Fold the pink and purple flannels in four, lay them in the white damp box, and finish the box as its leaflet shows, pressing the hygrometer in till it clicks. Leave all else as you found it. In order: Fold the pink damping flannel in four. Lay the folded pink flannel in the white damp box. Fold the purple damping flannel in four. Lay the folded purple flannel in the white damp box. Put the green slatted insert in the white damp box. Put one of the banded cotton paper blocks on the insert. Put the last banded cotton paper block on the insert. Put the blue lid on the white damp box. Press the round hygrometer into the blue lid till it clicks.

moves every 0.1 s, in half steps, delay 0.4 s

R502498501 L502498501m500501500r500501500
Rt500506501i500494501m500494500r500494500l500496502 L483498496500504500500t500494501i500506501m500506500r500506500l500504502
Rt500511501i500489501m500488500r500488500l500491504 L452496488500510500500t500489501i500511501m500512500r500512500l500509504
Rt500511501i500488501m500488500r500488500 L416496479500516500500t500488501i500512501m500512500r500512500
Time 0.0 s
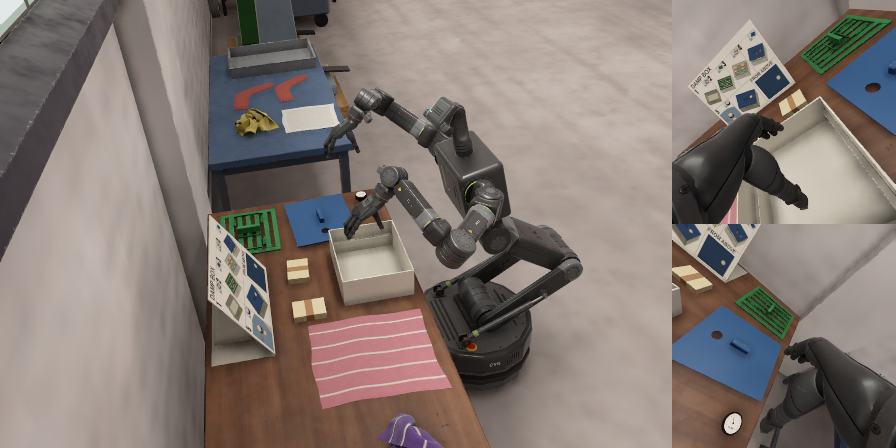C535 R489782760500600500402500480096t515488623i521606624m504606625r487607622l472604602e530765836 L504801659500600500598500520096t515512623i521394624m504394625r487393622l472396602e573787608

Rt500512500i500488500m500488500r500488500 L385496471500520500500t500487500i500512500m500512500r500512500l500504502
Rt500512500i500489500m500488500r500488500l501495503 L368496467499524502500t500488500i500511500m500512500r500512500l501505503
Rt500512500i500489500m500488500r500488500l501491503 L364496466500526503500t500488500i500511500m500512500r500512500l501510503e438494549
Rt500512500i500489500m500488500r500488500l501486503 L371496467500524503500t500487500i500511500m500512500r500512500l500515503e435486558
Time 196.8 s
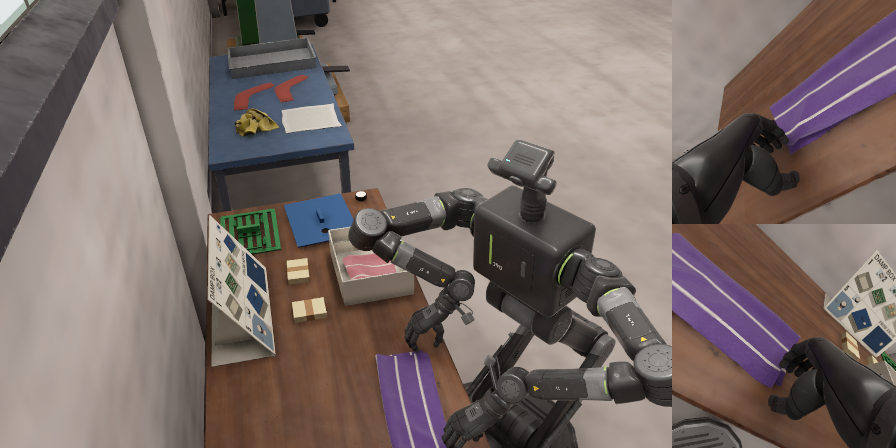C535 R544829553500600500402500480044t515517624i521576625m504576625r487577622l472579609e506752592 L558829474500600500599500515044t515483624i521424625m504424626r487423622l472421609e650752453

R497476500500486500500 L497474500500514500500
R499486502 L497484500
R500492503
R500494503 L500496503
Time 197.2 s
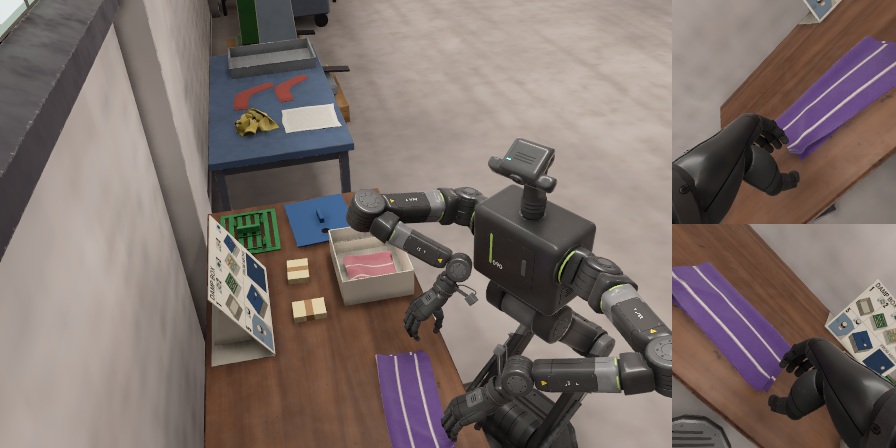C535 R543816553499600500408500462044t515517624i521576625m504577625r487577622l472579609e505740602 L557816474499600500600501495044t515483624i521424625m504424626r487423622l472421609e655747454

hold
hold
R486502488498486499500 L494500513500514500500
R472504474498472499500 L486502522500530500500
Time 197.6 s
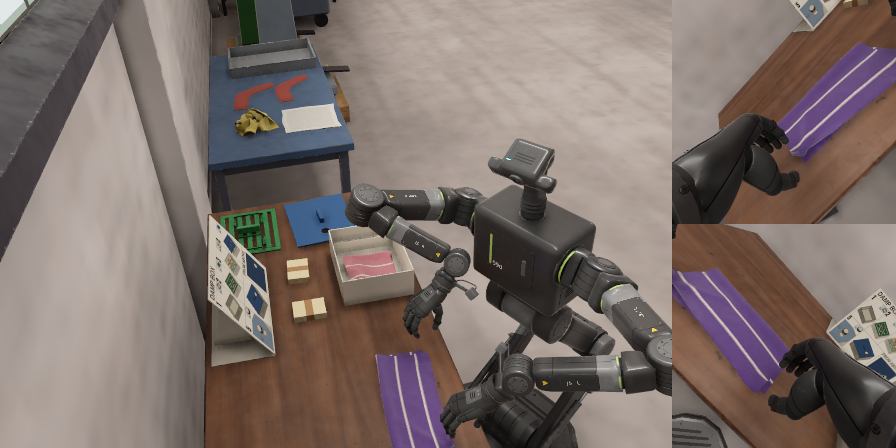C535 R543814553500600501409500459044t515517624i521576625m504577625r487577622l472579609e505738603 L557814474499600500600501493044t515483624i521424625m504424626r487423622l472421609e655747454

R458506462500460500500 L479506534498544499500
R451508456500454500500 L475508539498550499500
R448508451497450500500e491504558 L475508542500554500500
R447508448497448500500 L476508540500556500500e452516498
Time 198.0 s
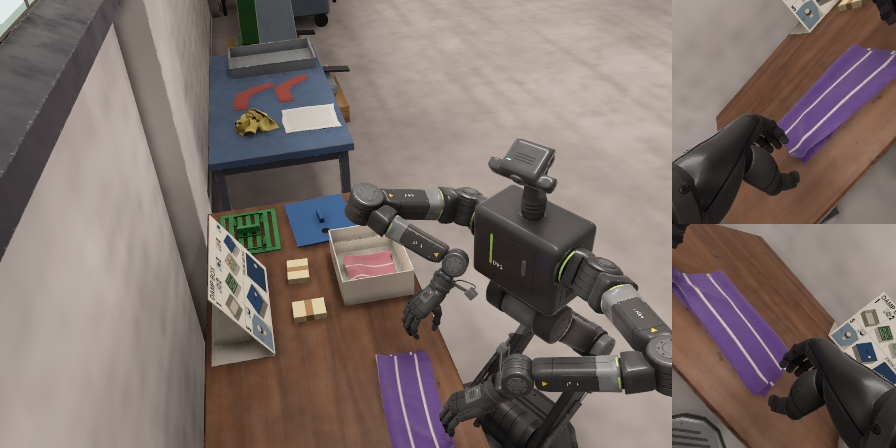C535 R542814551500600500411500454044t515517624i521576625m504577625r487577622l472579609e504738605 L556815475499600500599501486044t515483624i521424625m504424626r487423622l472421609e654747454

R447506448497448500500 L477508543500556500500e445518500
R446506449497448500500 L475506542500556500500e439518504
R448508451498448499500 L477508543500556500500e434524507
R449508449500448500500 L475508542500556500500e434522510
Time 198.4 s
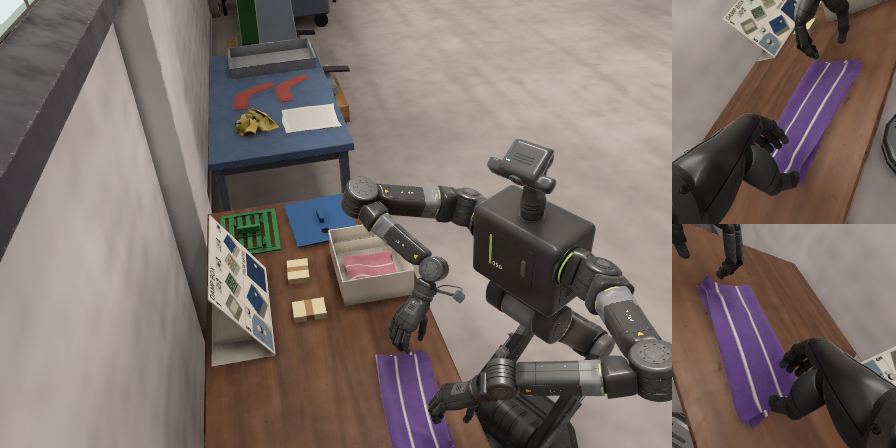C535 R530817540500600501434500425044t515517624i521576625m504577625r487577622l472579609e502740618 L551817483500600500586500449044t515483624i521424625m504424626r487423622l472421609e643750453

R451510446497448500500 L477512543500556500500e432524513
R455512444497450500500 L478514544500554500500e431522517
R468518439497454500500 L481520554500548500500e436522520
R486528433497458500500 L486530564500544500500e437524522
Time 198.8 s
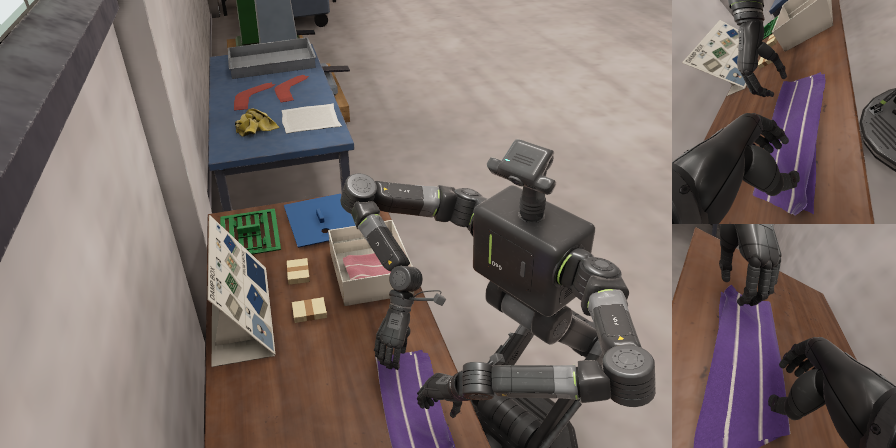C535 R520819529500600501466501406044t515517624i521576625m504577625r487577622l472579609e502740620 L545819492501600500559499419044t515483624i521424625m504424626r487423622l472421609e630754454

R500542435499464502500 L491542566500536500500e441528524
R506548443499470502500 L495548559499530502500e449528523
R507550461499480502500 L498550540499518502500
R504548483499490502500 L499548523500508500500
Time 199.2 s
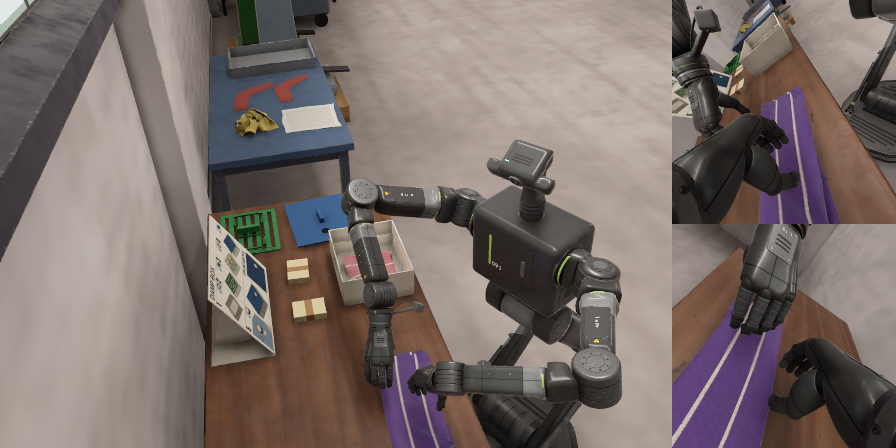C535 R513823516501600500498500400044t515517624i521576625m504577625r487577622l472579609e502742611 L541823502501600500528500404044t515483624i521424625m504424626r487423622l472421609e616759458

R503536497 L501536508
R503524500 L503526503500502500500
R502510501
L502504501
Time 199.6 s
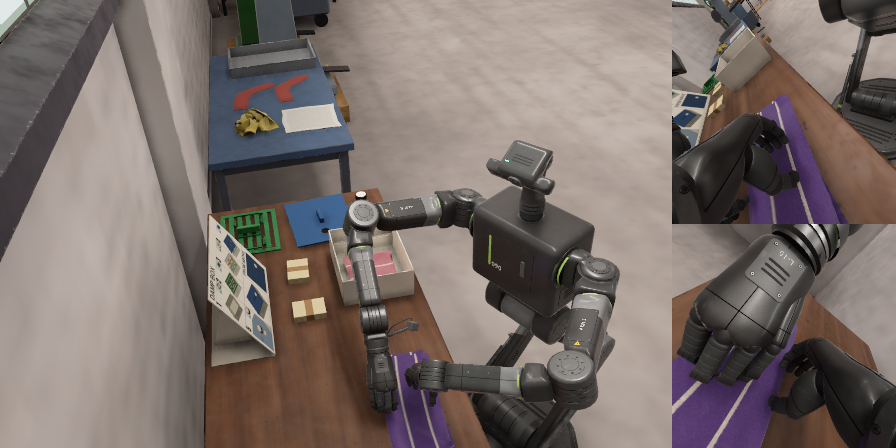C535 R514834508501600500513500401044t515517624i521576625m504577625r487577622l472579609e502753602 L540834511501600499513499401044t515483624i521424625m504424626r487423622l472421609e609764462

hold
hold
hold
R502502501 Lm500499500
